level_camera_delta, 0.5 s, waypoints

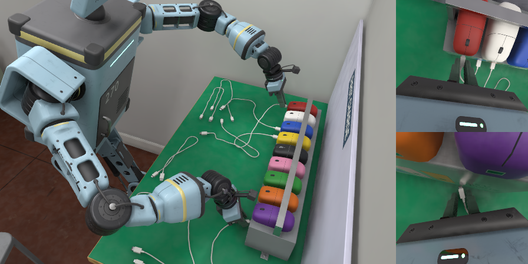R 173 900 571, 50 87 1, 3 -1 -100, 21. L 376 789 1059, 41 90 -15, -38 2 -92, 11. Base. Camera 917, 2 67 74, 100 -3 0

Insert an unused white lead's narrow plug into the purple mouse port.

R500503500500500500479 L515499493500500499490 B500500500
